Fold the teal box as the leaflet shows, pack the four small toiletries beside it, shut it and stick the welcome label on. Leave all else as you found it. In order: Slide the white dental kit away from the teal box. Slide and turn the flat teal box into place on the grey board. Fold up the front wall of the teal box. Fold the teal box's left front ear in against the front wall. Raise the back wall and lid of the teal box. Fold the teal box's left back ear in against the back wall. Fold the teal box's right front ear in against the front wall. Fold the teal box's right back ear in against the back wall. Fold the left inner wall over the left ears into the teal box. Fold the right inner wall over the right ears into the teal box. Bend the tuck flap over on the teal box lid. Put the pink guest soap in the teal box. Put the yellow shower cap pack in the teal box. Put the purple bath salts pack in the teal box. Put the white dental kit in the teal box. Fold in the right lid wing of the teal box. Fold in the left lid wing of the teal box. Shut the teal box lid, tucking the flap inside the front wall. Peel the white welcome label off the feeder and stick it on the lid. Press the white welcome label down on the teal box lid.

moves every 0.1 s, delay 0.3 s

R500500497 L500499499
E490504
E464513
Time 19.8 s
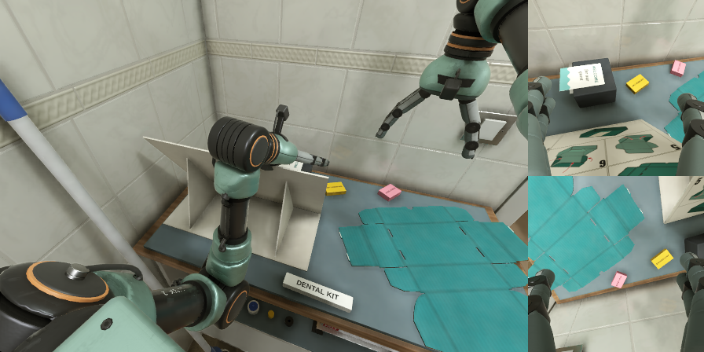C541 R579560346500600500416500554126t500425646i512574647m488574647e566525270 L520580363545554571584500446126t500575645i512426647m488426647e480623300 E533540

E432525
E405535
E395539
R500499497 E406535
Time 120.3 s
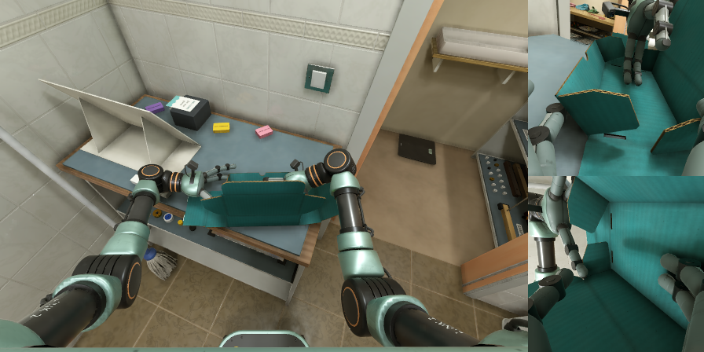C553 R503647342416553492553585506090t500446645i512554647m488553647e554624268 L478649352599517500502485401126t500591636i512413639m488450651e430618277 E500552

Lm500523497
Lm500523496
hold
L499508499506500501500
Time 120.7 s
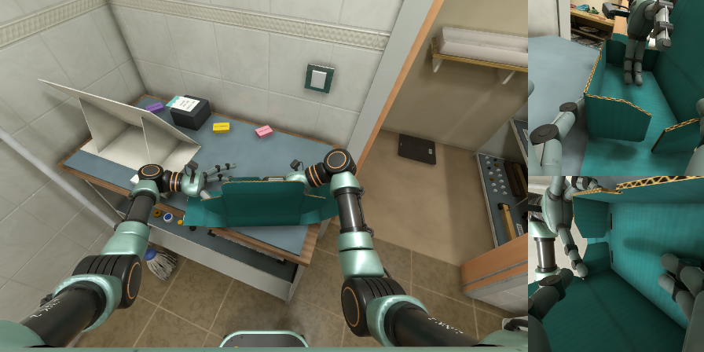C553 R503647342416553492553585506090t500446645i512553647m488553647e554624268 L478649353599517500503485401126t500590636i512413639m488467651e430618277 E500552

L499505499510500501500
L499502498514500501500
Rm500525495 L499501498516501500500
L499503498515501500500
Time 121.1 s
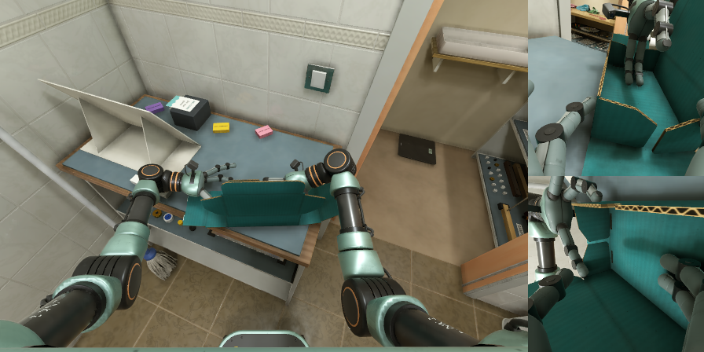C553 R503647341416553492553585506090t500446645i512553647m488553647e554624268 L478649353598517501503487401126t500591636i512413639m488473651e430618277 E500552

Ri500524495
hold
L500509499
hold
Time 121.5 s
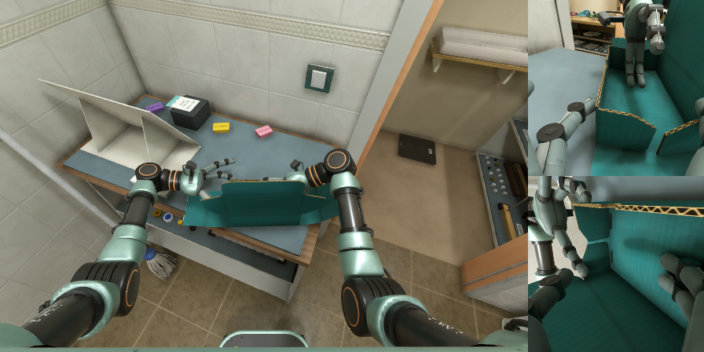C553 R503647342416553492553585506090t500446645i512553647m488553647e554624268 L478646353598518503503499400126t500589637i512413639m488475651e429620274 E500552

Li500511507m500515496
Li500518508m500519495
Rm500526494 Li500522509
hold
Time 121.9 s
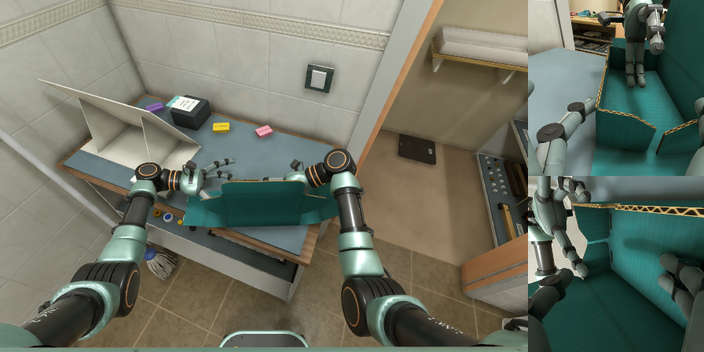C553 R503647342416553492553585506090t500446645i512553647m488553647e554624268 L478646353598518503503500400126t500589637i512413639m488475651e429620274 E500552

Li500512502
Ri500524494 Li500509501
Li500508500
Li500508500
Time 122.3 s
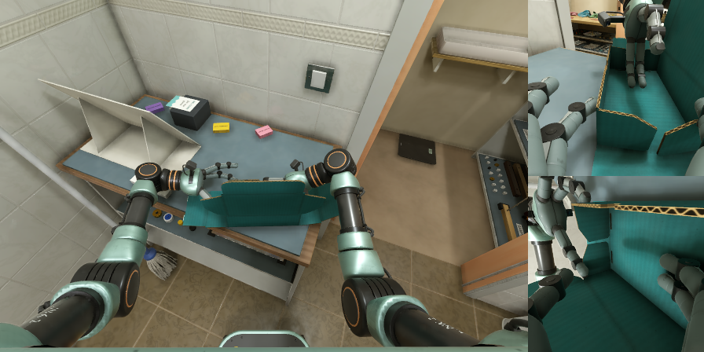C553 R503647341416553492553585506090t500446645i512553647m488553647e554624268 L478646353598518503503500400118t500589637i512433648m488476651e429620274 E500552

hold
hold
hold
hold
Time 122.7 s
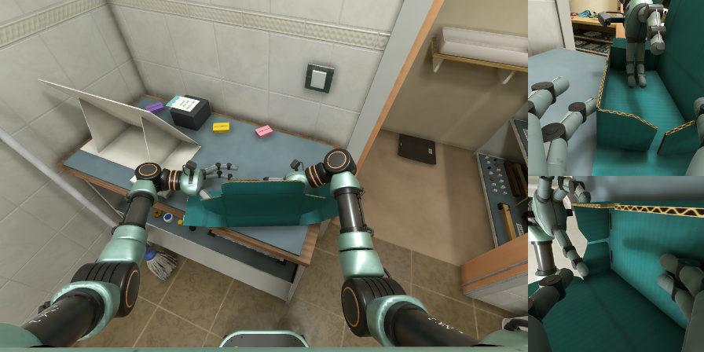C553 R503647341416553492553585505090t500446645i512553647m488553647e554624268 L478646353598518503503501400111t500589637i512445648m488476651e429620274 E500552

Li500513499
Li500523500
hold
Li500517500
Ri500525494 Li500516499
Li500516499
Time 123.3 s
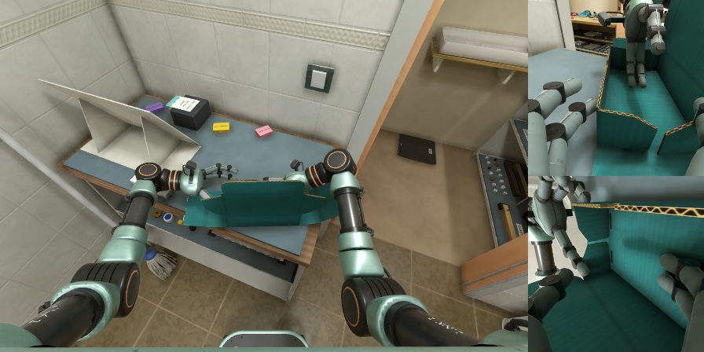C553 R503647341416553492553585505090t500446645i512553647m488553647e554624268 L478646353598518503503501400105t500588637i512457648m488476651e429620274 E500552

Li500515499
Li500515498
hold
hold
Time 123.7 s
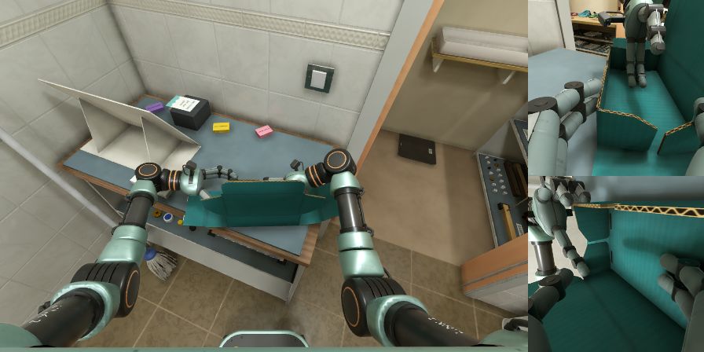C553 R503647341416553492553585505090t500446645i512553647m488553647e554624268 L478646353598518503503501400094t500589637i512480648m488476651e429620274 E500552

Rm500527493
hold
L499510498
L499513497503501500500
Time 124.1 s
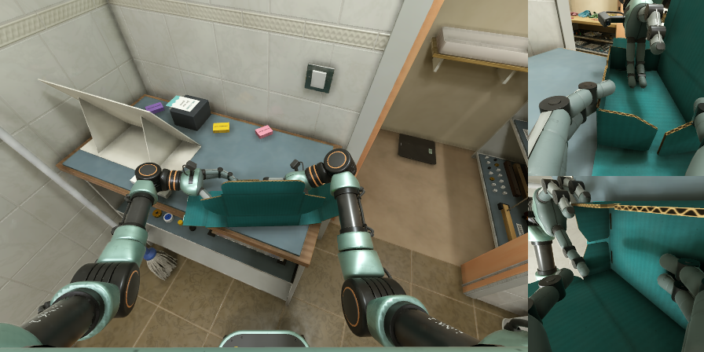C553 R503647341416553492553585505090t500446645i512553647m488553647e554624268 L478646353598518503503501400088t500588637i512492646m488476651e429620274 E500552

L499518497501501500500
L499522496500501500500
L499525495500501500500
L499524495501501501500i500503499
Li500504499
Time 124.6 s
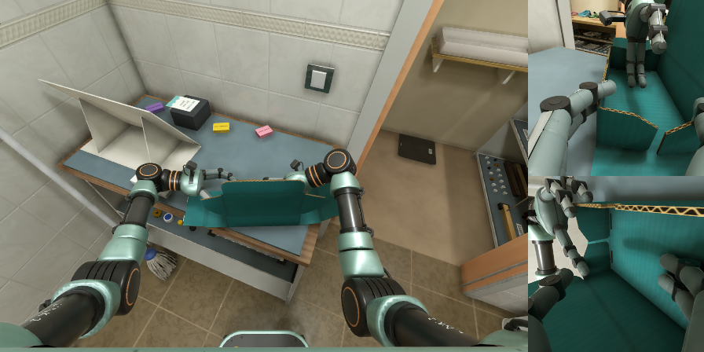C553 R503647342416553492553585506090t500446645i512553647m488553647e554624268 L478647353599517503503497400087t500588637i512492646m488476651e429620275 E500552

Ri500524494 Li500504499
hold
R502511502498501500500t500504500i500509498m500510498
R503496503498503499500t500510500i500493500m500494500
R505478505499504497500t500508500i500495500
R506461507500504496500t500518499i500483500m500483500
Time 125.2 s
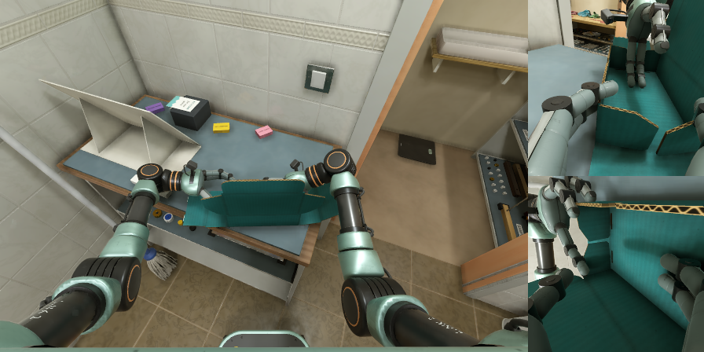C553 R503647342416553492553585506090t500446645i512553647m488553647e554624269 L478647354599516502503495400087t500589637i512494645m488476651e429619277 E500552

R510458506501504494500t500528496i500475499m500475499
R520464505501502492500t500495500i500498500m500498500
R530473505502501490500t500490501i500503500m500503500
R537485501504500489500t500492501i500502500m500502500
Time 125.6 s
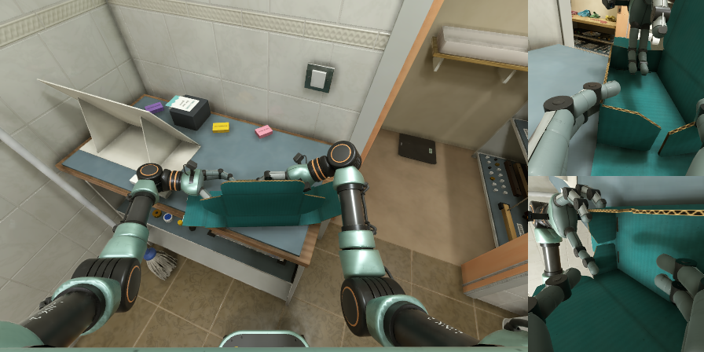C553 R504638342418557496557582503074t500456645i512547646m488547646e553624268 L478647353599516502503495400086t500591636i512496645m488478650e429619275 E500552

R542496495505500489500t500496500i500503500m500503500
R544501492506501490500i500502500m500502500
R543502490506501489500
R535504484506501489500
